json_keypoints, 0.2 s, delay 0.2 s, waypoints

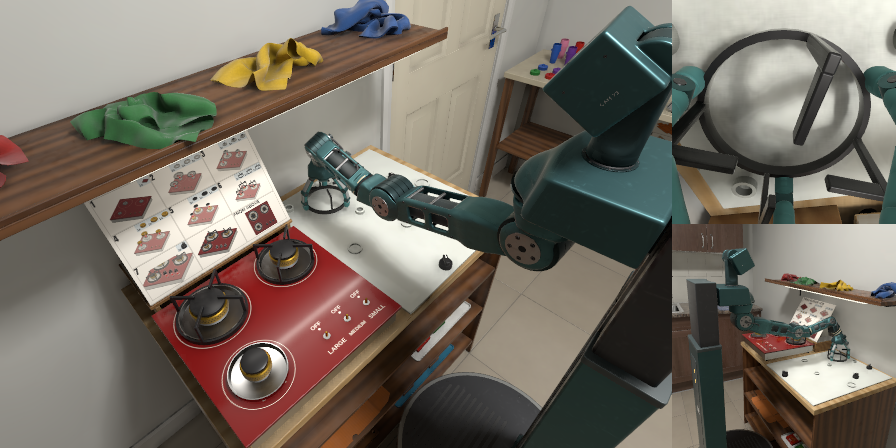R 724 -80 37, 0 -1 -100, -74 67 -1, 129, tips 0 -74 153, 64 37 153, -62 36 153. Base. Camera -42 585 834, 55 -50 -67, -71 -70 -6
{"arm": {"points": [723.3, -78.3, 156.8, 779.2, -129.8, 37.6, 668.2, -29.9, 35.9], "thumb": [0.0, -73.8, 153.4], "index": [64.0, 37.0, 152.9], "middle": [-61.6, 35.6, 152.8]}, "base": [0.0, 0.0, 0.000]}

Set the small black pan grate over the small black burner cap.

{"arm": {"points": [659.2, -2.9, 245.1, 723.5, -61.5, 138.1, 625.8, 29.8, 115.4], "thumb": [0.0, -58.6, 155.2], "index": [40.0, 21.0, 154.9], "middle": [-39.4, 23.0, 154.2]}, "base": [0.3, 0.0, 0.001]}
